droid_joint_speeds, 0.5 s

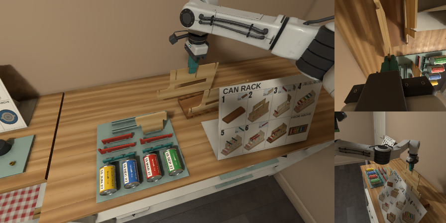R joints 47 83 -89 77 84 -88 128, 947 -160 216, 1 3 -100, -99 14 0, 5. Torso joints 572. Base. Camera 510 163 607, 56 -27 -79, -43 -90 0

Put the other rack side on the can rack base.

[0.06, 0.00, 0.00, -0.56, 0.04, 0.05, -0.65, 1.00, -0.003, 0.000, 0.000, 0.000]
